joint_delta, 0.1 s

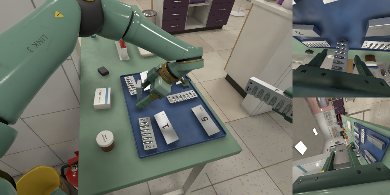R joints 48 55 -40 120 -90 26 -126, 539 -114 212, 50 86 -9, -5 -7 -100, 40. L joints 116 16 -130 80 -118 121 -52, 518 250 70, -26 60 -76, -91 -41 -1, 85. Torso joints 239. Camera 180 39 473, 60 34 -72, 49 -87 0

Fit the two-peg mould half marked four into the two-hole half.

R499500501501500499501490 L507570549560501448542500
